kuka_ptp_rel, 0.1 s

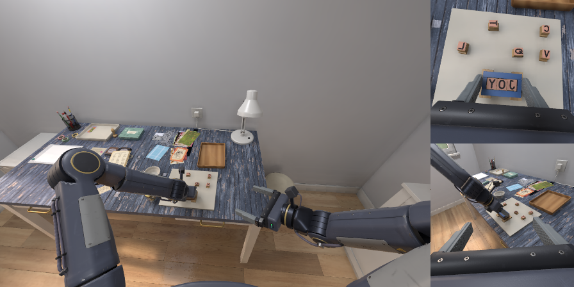R joints 19 12 -1 143 95 49 20, 378 -111 270, 56 76 -33, 79 -61 -6, 110. L joints 17 56 25 108 60 -35 96, 552 144 56, 53 -4 -85, -8 -100 0, 70. Torso joints 522. Camera 57 0 795, 76 1 -65, 1 -100 0

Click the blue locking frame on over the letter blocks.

L: PTP_REL {A1 0.10, A2 0.35, A3 -0.04, A4 -0.11, A5 -0.44, A6 -0.06, A7 0.25}
L: GRIP(60.9)
